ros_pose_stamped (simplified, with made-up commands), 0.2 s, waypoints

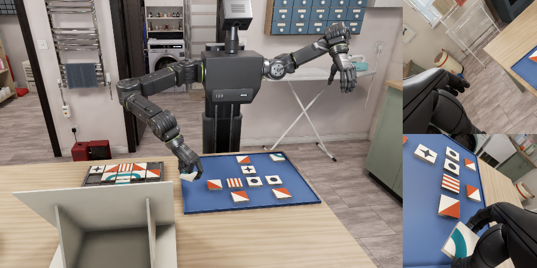R 548 -241 930, -3 -6 -100, 52 85 -6, 46, tips 13 10 105, 20 68 106, 6 68 105, -8 35 48, -18 34 44. L 417 323 1187, 0 0 -100, -100 -1 0, 81, tips 13 10 103, 18 -89 104, 3 -90 105, -11 -90 102, -24 -88 86. Base. Camera 1355 -296 1475, -89 11 -44, 12 99 0
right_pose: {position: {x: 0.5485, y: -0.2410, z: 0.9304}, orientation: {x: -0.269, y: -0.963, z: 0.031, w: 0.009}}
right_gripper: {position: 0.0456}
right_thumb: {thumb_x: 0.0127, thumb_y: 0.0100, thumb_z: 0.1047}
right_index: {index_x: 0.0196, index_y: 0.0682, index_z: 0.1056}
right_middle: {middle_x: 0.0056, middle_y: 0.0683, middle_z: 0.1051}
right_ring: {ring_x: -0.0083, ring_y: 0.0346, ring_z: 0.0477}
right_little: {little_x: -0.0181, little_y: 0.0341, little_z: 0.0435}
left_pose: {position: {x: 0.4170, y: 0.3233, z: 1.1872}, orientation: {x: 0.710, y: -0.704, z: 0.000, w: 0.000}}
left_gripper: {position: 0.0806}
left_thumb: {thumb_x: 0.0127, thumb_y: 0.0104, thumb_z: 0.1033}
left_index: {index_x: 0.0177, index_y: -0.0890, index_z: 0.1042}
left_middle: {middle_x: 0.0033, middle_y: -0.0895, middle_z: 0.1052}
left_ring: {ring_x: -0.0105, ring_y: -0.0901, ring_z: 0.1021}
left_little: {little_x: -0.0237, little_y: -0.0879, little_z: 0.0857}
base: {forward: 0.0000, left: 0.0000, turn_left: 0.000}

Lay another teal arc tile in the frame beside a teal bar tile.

right_pose: {position: {x: 0.5237, y: -0.3697, z: 0.9279}, orientation: {x: -0.093, y: -0.994, z: 0.056, w: 0.006}}
right_gripper: {position: 0.0315}
right_thumb: {thumb_x: 0.0135, thumb_y: 0.0213, thumb_z: 0.1034}
right_index: {index_x: 0.0196, index_y: 0.0613, index_z: 0.1044}
right_middle: {middle_x: 0.0055, middle_y: 0.0624, middle_z: 0.1041}
right_ring: {ring_x: -0.0083, ring_y: 0.0348, ring_z: 0.0475}
right_little: {little_x: -0.0173, little_y: 0.0332, little_z: 0.0441}
left_pose: {position: {x: 0.4171, y: 0.3233, z: 1.1871}, orientation: {x: 0.707, y: -0.707, z: 0.000, w: 0.000}}
base: {forward: 0.0002, left: 0.0007, turn_left: 0.000}
